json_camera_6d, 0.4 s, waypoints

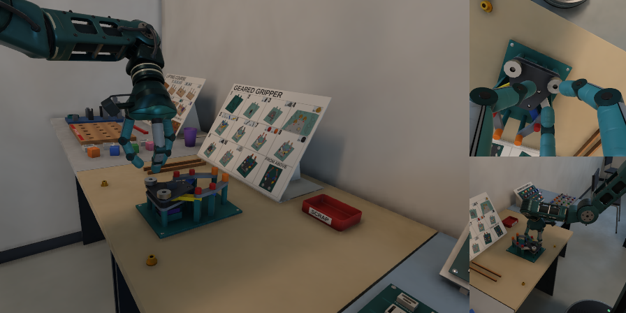R -171 10 564, -7 95 31, -52 -30 80, 34, tips 0 -26 152, 22 13 152, -22 12 152. Base. Camera 318, 7 -95 -31
{"arm": {"position": [-0.171, 0.010, 0.564], "rotation": [-0.853, 0.104, -0.512, -0.518, -0.297, 0.802], "gripper": 0.034, "thumb": [0.000, -0.026, 0.152], "index": [0.022, 0.013, 0.152], "middle": [-0.022, 0.012, 0.152]}, "base": [0.000, 0.000, 0.000]}

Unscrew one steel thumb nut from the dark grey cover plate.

{"arm": {"position": [-0.182, 0.038, 0.585], "rotation": [-0.893, 0.091, -0.441, -0.447, -0.308, 0.840], "gripper": 0.034, "thumb": [0.000, -0.026, 0.152], "index": [0.022, 0.013, 0.153], "middle": [-0.022, 0.013, 0.153]}, "base": [0.000, 0.000, 0.000]}
